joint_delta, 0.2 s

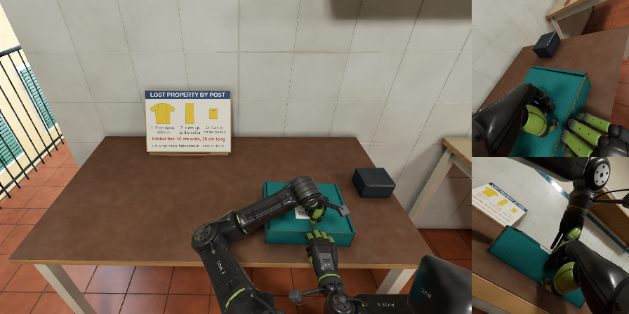R joints 63 -2 -100 106 -25 -88 91, 426 191 848, 70 30 -64, 59 24 77, 25, tips 15 27 124, 21 67 125, 4 67 125, -13 67 121, -28 69 109. L joints 62 47 -46 114 60 -89 37, 491 188 888, -5 -2 -100, -96 27 4, 17, tips 15 -30 124, 21 -63 125, 4 -63 126, -13 -64 122, -28 -66 109. Torso joints 292. Base. Camera -127 211 1572, 74 31 -60, 39 -92 -1

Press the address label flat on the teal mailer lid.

R500500500500500500500501t500500500m500500500r500500500l500500500 L528490496476508473481501t500500500i500499500m500499501r500500500l500501500 B500500500
